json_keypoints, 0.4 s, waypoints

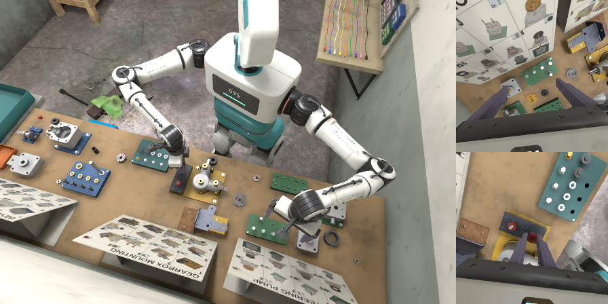R 405 -81 82, 0 0 -100, -82 -57 0, 25. L 400 400 213, 0 0 -100, -1 -100 0, 128. Base. Camera 674 333 1090, -39 -26 -88, -59 81 2
{"right": {"points": [405.4, -81.8, 202.1, 423.6, -68.5, 82.1, 386.9, -94.1, 82.1]}, "left": {"points": [400.0, 400.1, 332.6, 399.6, 325.8, 212.8, 400.3, 473.8, 212.3]}, "base": [0.0, 0.0, 0.000]}

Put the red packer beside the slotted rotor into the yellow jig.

{"right": {"points": [405.0, -81.0, 185.5, 413.5, -75.5, 65.5, 397.1, -86.9, 65.5]}, "left": {"points": [400.0, 400.5, 332.7, 400.2, 326.2, 212.9, 399.7, 474.2, 212.5]}}
